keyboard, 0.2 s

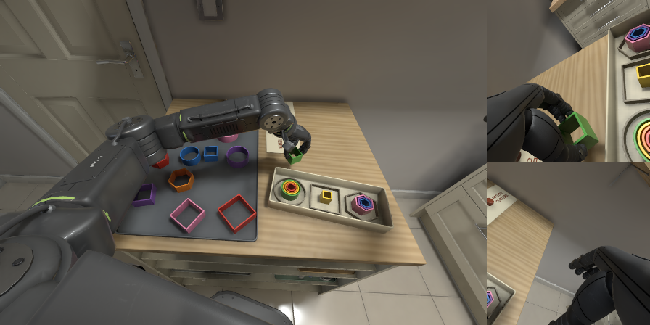R 409 210 223, 0 100 0, 32 0 95, 81, tips 13 -10 103, 18 89 104, 3 90 105, -11 90 102, -24 88 86. L 151 437 391, -1 100 0, -91 0 -41, 31, tips 12 -17 104, 19 -61 105, 5 -61 105, -8 -34 48, -18 -34 43. Base. Head 18 51. Camera 530, 0 77 63, 100 0 0

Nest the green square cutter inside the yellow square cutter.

L> d31 f3 s37 e13 x15
